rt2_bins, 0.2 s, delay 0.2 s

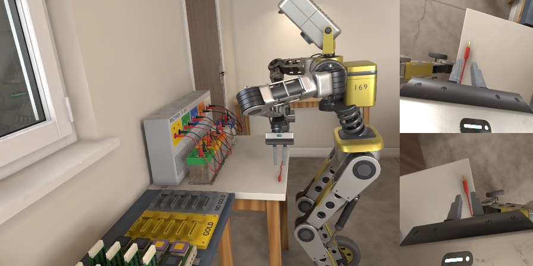R 239 -246 61, 0 -42 -91, -100 -1 0, 22. L 238 192 61, 0 42 -91, 100 0 0, 22. Base. Camera 144 1418 579, 31 -91 -29, -95 -29 -11

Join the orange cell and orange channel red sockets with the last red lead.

0 128 123 117 128 128 128 205 128 133 117 128 128 126 205 128 128 128
